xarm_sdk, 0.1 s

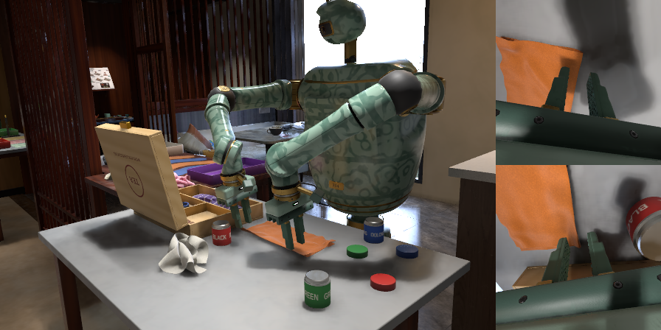R 494 -56 38, -19 1 -98, 98 3 -19, 25. L 497 153 39, -16 1 -99, 99 -5 -16, 25. Base. Camera 1170 835 437, -61 -77 -21, -78 63 -5
right.set_servo_cartesian([494.3, -55.7, 38.1, -169.3, -0.6, 91.5])
right.set_gripper_position(193)
left.set_servo_cartesian([497.2, 153.1, 38.9, -171.0, -0.1, 86.9])
left.set_gripper_position(193)
base.move(0.0, 0.0, 0.0)

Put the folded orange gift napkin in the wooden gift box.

right.set_servo_cartesian([495.2, -52.9, 44.4, -170.4, -1.9, 99.0])
right.set_gripper_position(224)
left.set_servo_cartesian([487.7, 150.7, 43.6, -174.1, -0.3, 78.9])
left.set_gripper_position(224)
base.move(-0.1, 0.0, 0.0)
